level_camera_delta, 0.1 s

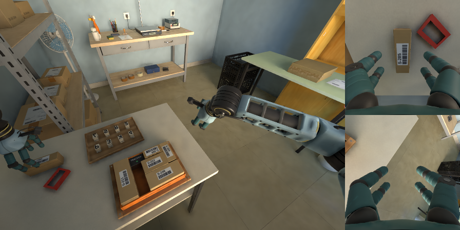R 122 406 427, -13 80 58, 40 -49 77, 53, tips 19 -35 131, 19 34 131, -19 34 131, -19 -35 131. L -547 476 271, 0 100 0, 44 0 -90, 79, tips 19 48 131, 19 -47 131, -19 -48 131, -19 47 131. Base. Camera 1386, 0 68 73, 100 0 0

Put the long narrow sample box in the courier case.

R500500500500500500501t500499500i500501500m500501500r500500500 L501509501500500500492t500493501i500506500m500506500r500494500 B500500500
